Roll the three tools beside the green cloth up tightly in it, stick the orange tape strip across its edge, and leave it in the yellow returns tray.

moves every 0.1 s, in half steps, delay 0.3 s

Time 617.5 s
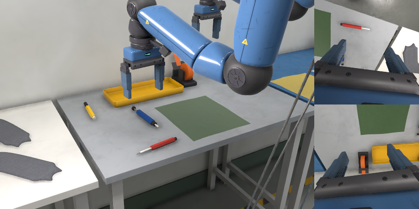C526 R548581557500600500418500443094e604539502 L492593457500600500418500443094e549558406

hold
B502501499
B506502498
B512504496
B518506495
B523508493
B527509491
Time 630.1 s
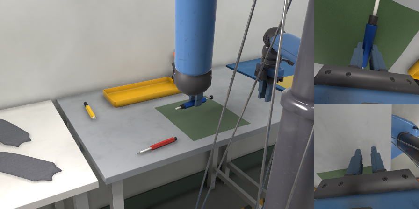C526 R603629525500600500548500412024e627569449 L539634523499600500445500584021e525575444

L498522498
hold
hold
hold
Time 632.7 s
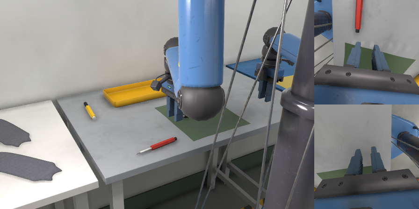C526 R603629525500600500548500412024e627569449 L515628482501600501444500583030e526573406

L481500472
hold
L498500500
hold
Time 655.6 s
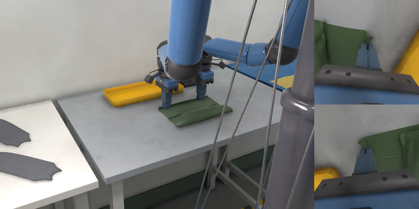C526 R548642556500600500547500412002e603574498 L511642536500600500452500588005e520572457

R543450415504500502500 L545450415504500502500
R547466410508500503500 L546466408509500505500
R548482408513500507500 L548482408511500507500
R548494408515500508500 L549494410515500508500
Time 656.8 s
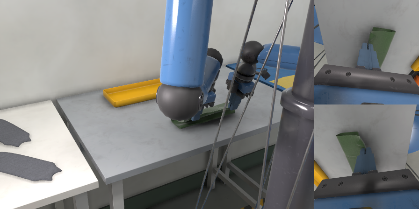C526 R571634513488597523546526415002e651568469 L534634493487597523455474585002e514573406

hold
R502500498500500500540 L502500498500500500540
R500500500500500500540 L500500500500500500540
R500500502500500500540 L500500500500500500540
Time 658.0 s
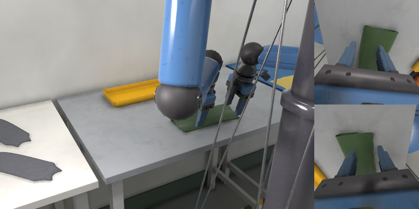C526 R571634513488597523546526415051e651568469 L534634493488597523454474585050e514572405

R504498522476500486500 L483496508477498488500
R504506538474500487500 L468502518474500487500
R504516552479500490500 L456516525479500488500
R503526546487500493500 L460526522487500493500
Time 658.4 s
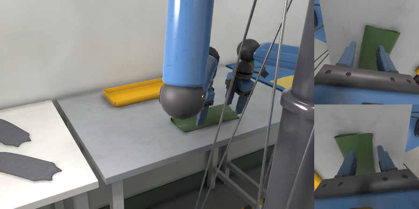C526 R571633514493599513547515413051e647570468 L534634493492599513453485587050e516573408

R503532524 L479532512
R502534504 L494534503
R502532498 L500534498500500500500
R500526498 L502526498
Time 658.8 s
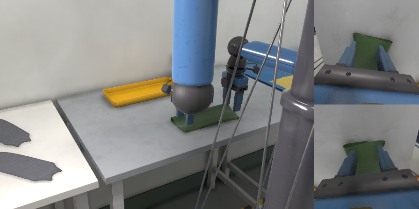C526 R572638524500600500548500412051e632574470 L525638498500600500452500588050e522575417

hold
hold
hold
L500502500
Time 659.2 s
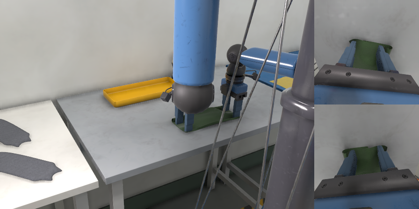C526 R572644524500600500548500412051e631574471 L526644498500600500452500588050e522576419

hold
R500502502500500498490 L498502500500500500490
R498504504500500498490 L496504504500500500490
R497504508498500500490 L497504508500500500490
R495504511498500500490 L495504511498500500490
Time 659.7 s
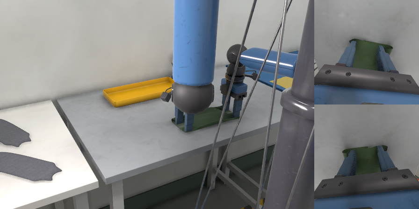C526 R572644524499600500548501412051e631574471 L525644498500600500452500588050e522576419

R495504511500500498490 L493504511498500500490
R495504511500500498490 L493504511500500500490
R497504508498500500490 L495504507500500500490
R498504504498500500490 L496504504498500500490
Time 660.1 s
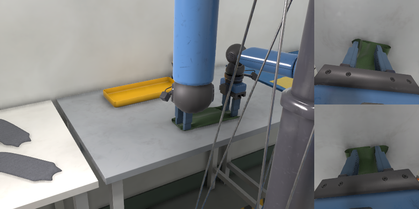C526 R571644525499600500548501412037e630574472 L525644500500600501452500588040e523576420

R500504500500500498490 L498504500498500500490
R502504500500500498492 L500504500500500500490
R502504500500500498495 L500504498500500500495
L500504496498500500495
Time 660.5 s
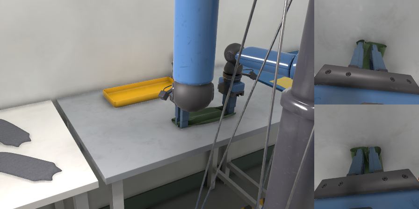C526 R570644527499600500548500412016e628575473 L524644501500600500452500588020e523576422

hold
hold
hold
R502500500 L498500498
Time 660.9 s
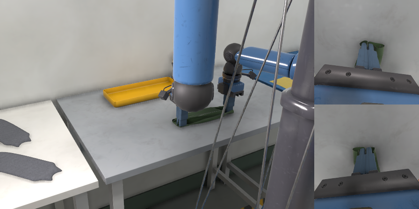C526 R570644527500600501548501412003e628575473 L524644502500600501452499588004e523576422

R500482502 L498482500
R498460504 L496460504
R493452513 L491452513
R492460519 L490458517
R493476513 L493476513
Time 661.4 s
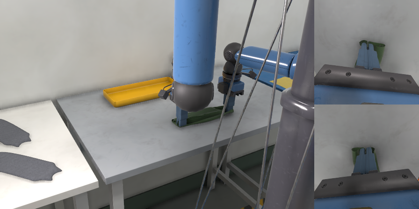C526 R570642527500600500548500412003e628575473 L524642502500600500452500588004e523576422

R496492504
hold
hold
hold
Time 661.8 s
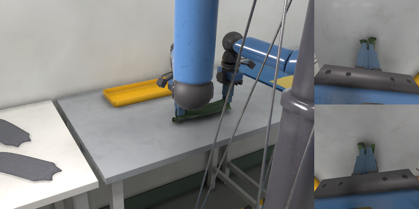C526 R569634530500600500548500412003e626575474 L522634504500600500452500588004e523576424

hold
R490492521 L488494519
R478488543 L478488541
R472496553 L472496553
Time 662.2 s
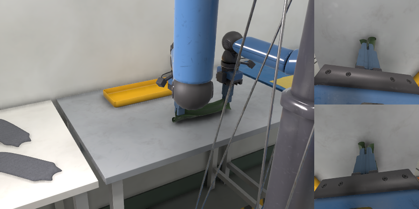C526 R569634530500600500548500412003e626575475 L522634504500600500452500588004e523576425

R470510556 L470510556
R472524553 L472524553
R477534547 L475536545
R482540536 L482540534
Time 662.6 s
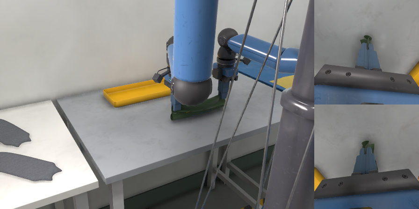C526 R565633537500600500548500412003e620576480 L518633512500600500452500588004e523576432

R486538524 L486538524
R493522513 L493522513
hold
R502502500 L500502498
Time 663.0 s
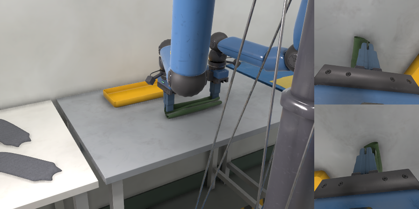C526 R559640548501600500548500412003e612576488 L512640522500600500452500588004e521575443

R502502498500500500500
R502502500500500500540 L500502498500500500540
R502502500500500500540 L500502498500500500540
R502500500500500500540 L500502498500500500540
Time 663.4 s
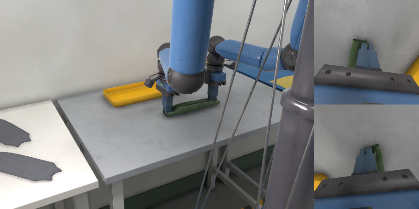C526 R558643549500600500548500412003e611576490 L511643524500600500452500588004e521575445

R502500500500500500540 L500502496500500500540
R500498500500500500536 L500500498500500500540
L500498500500500500533
hold
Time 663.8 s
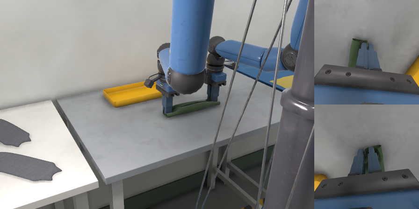C526 R558643549500600500548500412020e611576490 L511643524500600500452500588009e521575445

hold
hold
R500500500
R500496500 L500496500
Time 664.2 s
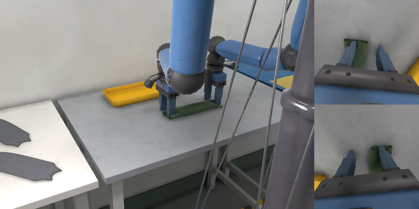C526 R558643549500600500548500412056e611576490 L511643524500600500452500588056e521575445

R498476502 L500476500
R499450506 L496456500
R498432518506500503500 L483448492
R498422534513502507500 L465448478
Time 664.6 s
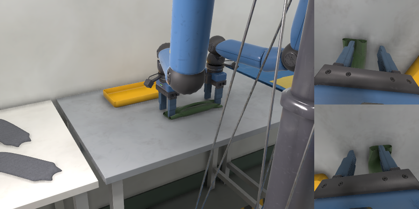C526 R558642549500600500548500412056e611576490 L511642524500600500452500588056e521575445

R491420561521504510500 L439462454
R477424589530504515500 L417480437
R461438603534504516500 L410488431
R446452611534504514500 L412488433
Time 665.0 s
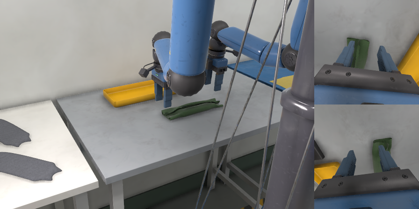C526 R558627556496600507547508412056e611576490 L506631521500600501452500588056e521576443

R442462613532504515500 L430490447
R440464613528504513500 L452494463
R442470611521504510500 L476498481
R442478611517504508500
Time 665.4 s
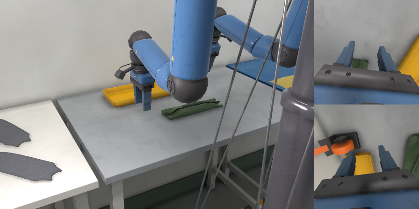C526 R548614579485594531542534416056e606575497 L487628506501600501452500588056e521576434

R443486609
R445492603504500502500 L500500500
R455496583
R470498556
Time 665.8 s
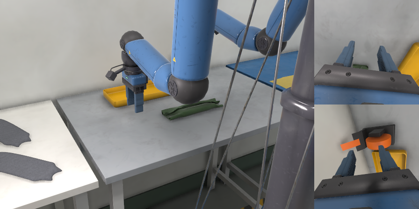C526 R535608603480587545536549421056e596570511 L482627502501600500452500588056e521576433

R485498526
R497500506
hold
hold
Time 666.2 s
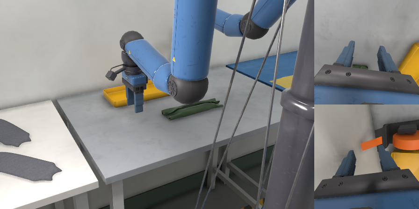C526 R526607619479587546536550421056e586560527 L482627502500600500452500588056e521576433

hold
hold
L498500502
R500500500
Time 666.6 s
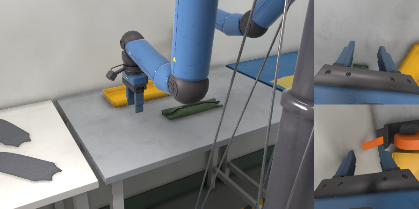C526 R526607619479587546536550421056e585559528 L482627502500600500452500588056e521576433

R500500500
R500500500
hold
hold
R500500500500500500474
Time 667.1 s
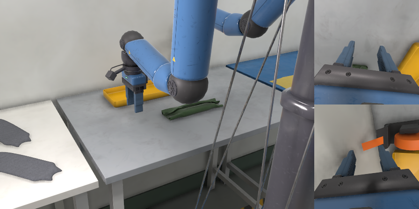C526 R526607619479587546536550421056e585559528 L482627502500600500452500588056e521576433

hold
hold
hold
hold
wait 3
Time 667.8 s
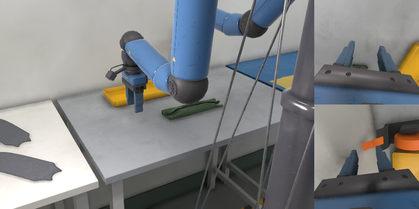C526 R526607619479587546536550421037e585559528 L482627502500600500452500588056e521576433

R498506504
R495520513500498500500
R494528517500496500500
R494528517
R494526515
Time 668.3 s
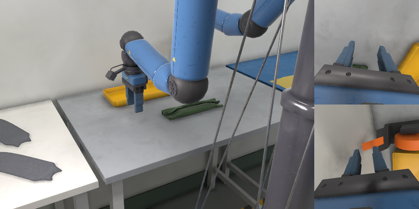C526 R526608620479587546536550421030e585558528 L482627502500600500452500588056e521576433

R493524513
R495516507
hold
R497506506
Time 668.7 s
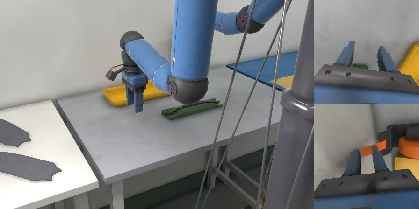C526 R524614624479587545538550422030e583555532 L482627502500600500452500588056e521576433

hold
L500500502
R498502504500500500470
hold
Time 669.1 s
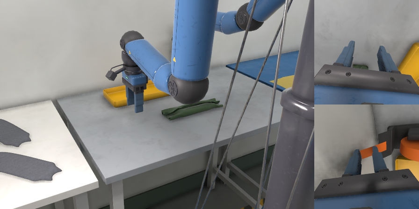C526 R524616624478586545538550422030e582554533 L482627502500600500452500588056e521576433

hold
hold
hold
R498502502
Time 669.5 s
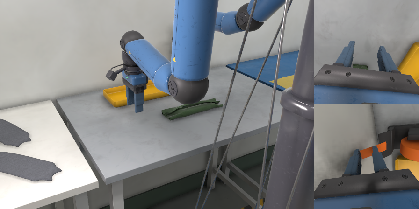C526 R524616624478586545538550422030e582554533 L482627502500600500452500588056e521576433

hold
hold
hold
hold
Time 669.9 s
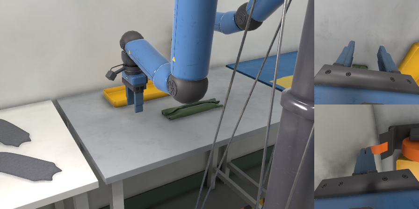C526 R523617625478587545538550422001e582554533 L482627503500600500452500588056e521576433

hold
hold
R507492487
R511482475
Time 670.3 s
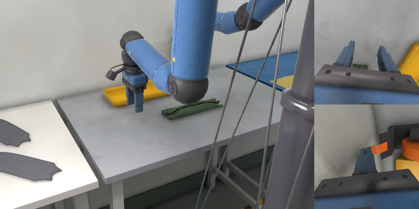C526 R524616625478586545538550422001e582554533 L482627502500600500452500588056e521576433

R515468470
R515454468
R520446460
R524448447498504502500
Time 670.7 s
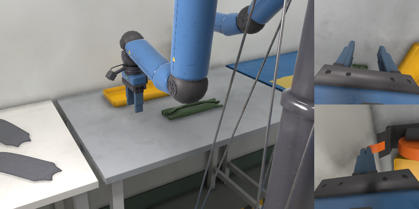C526 R525615622478587545538550422001e584557530 L482627503500600500452500588056e521576433

R526470427491526513500
R523496415487550526500
R515512416484566534500
R506518423480572538500
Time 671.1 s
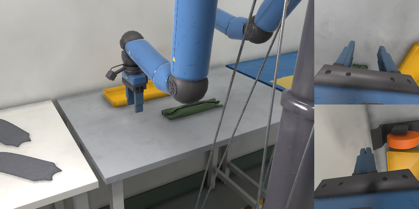C526 R529604613478587545537550422001e589563522 L482627502500600500452500588056e521576433

R502518427478574541500
R502518429480576540500
R502518427480576540500
R504518427478576541500
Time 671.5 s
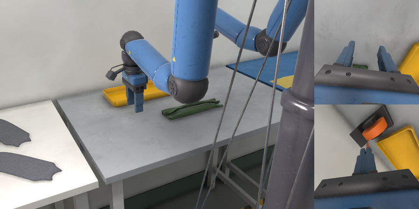C526 R533605595478587544486542410001e596571508 L482627502500600500452500588056e521576433

R504516429478576541500
R504516429480576538500
R502518427480576538500
R502518427478576541500
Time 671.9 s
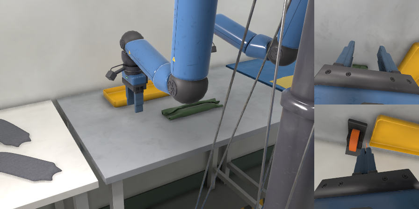C526 R534609579477587544429516431001e603574497 L482627502500600500452500588056e521576433

R502518427478576541500
R504518429478576539500
R504518427478576539500
R504518427480576540500
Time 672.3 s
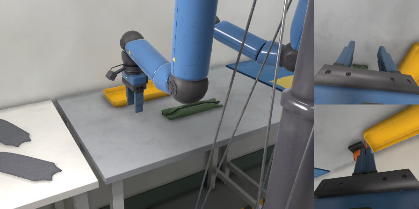C526 R535613562476587544403483482001e611576488 L482627502500600500452500588056e521576433

R504520429480576538500
R503518433480572536500
R502514445483556530500
R502510462488540521500
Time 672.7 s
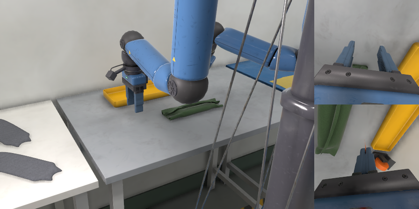C526 R536617546476586544419457540001e619576482 L482627502500600500452500588056e521576433

R502506482493522511500
hold
R500500500
hold
